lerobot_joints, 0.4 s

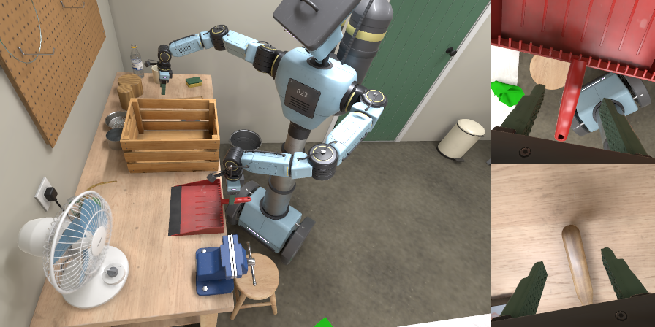R joints 104 108 -123 66 94 -61 -4, 165 -782 960, 11 -10 -99, -60 -80 1, 65. L joints 77 2 -99 68 81 -77 24, 465 -39 942, 0 1 -100, -71 -70 0, 65. Torso joints 401. Camera 1022 337 1851, -59 -35 -73, -60 79 11
{"right_j1.pos": 104.0, "right_j2.pos": 107.9, "right_j3.pos": -123.3, "right_j4.pos": 66.0, "right_j5.pos": 94.2, "right_j6.pos": -61.4, "right_j7.pos": -4.4, "right_grip.pos": 59, "left_j1.pos": 77.1, "left_j2.pos": 1.6, "left_j3.pos": -99.1, "left_j4.pos": 68.5, "left_j5.pos": 81.0, "left_j6.pos": -76.9, "left_j7.pos": 23.5, "left_grip.pos": 59, "t1.pos": 400.9}

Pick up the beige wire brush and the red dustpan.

{"right_j1.pos": 101.1, "right_j2.pos": 94.6, "right_j3.pos": -147.9, "right_j4.pos": 53.5, "right_j5.pos": 123.4, "right_j6.pos": -45.6, "right_j7.pos": -15.5, "right_grip.pos": 59, "left_j1.pos": 71.7, "left_j2.pos": -1.3, "left_j3.pos": -101.1, "left_j4.pos": 61.2, "left_j5.pos": 78.3, "left_j6.pos": -72.4, "left_j7.pos": 20.6, "left_grip.pos": 59, "t1.pos": 401.9}
